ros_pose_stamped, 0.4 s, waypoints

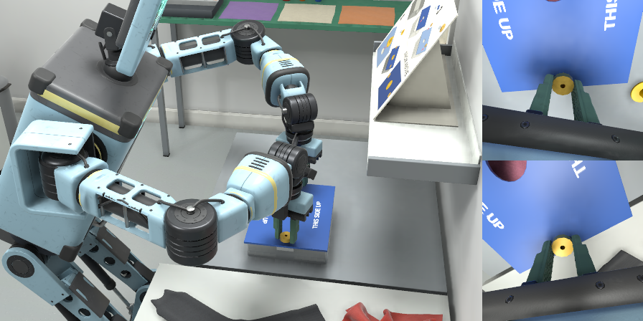R 523 -138 95, 0 0 -100, 93 -37 0, 27. L 537 95 97, 0 -1 -100, -93 37 0, 28. Base. Camera 597 -1306 1041, -13 84 -53, 99 13 -2
right_pose: {position: {x: 0.5225, y: -0.1381, z: 0.0947}, orientation: {x: 0.827, y: 0.562, z: 0.000, w: 0.001}}
right_gripper: {position: 0.0274}
left_pose: {position: {x: 0.5367, y: 0.0954, z: 0.0975}, orientation: {x: 0.563, y: -0.827, z: 0.003, w: 0.002}}
left_gripper: {position: 0.0276}
base: {forward: 0.0000, left: 0.0000, turn_left: 0.000}

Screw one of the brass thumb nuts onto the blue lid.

right_pose: {position: {x: 0.5226, y: -0.1381, z: 0.0948}, orientation: {x: 0.962, y: 0.272, z: 0.000, w: 0.001}}
right_gripper: {position: 0.0227}
left_pose: {position: {x: 0.5366, y: 0.0953, z: 0.0978}, orientation: {x: 0.563, y: -0.827, z: 0.003, w: 0.002}}
left_gripper: {position: 0.0212}
base: {forward: 0.0002, left: 0.0002, turn_left: 0.000}
